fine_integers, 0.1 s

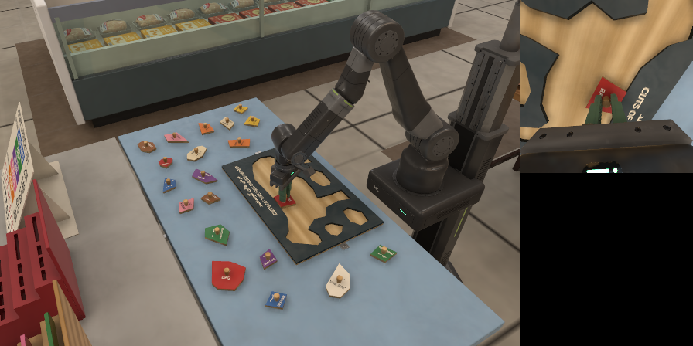R 495 -150 30, 0 1 -100, 89 46 0, 15. Base. Camera 1024 684 945, -36 -68 -64, -88 47 -1
49504,-15033,2984,-16344,-26782,-66,1527,0,0,0

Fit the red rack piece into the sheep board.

49516,-15090,2971,-16336,-26769,-71,2834,-2,-1,-3
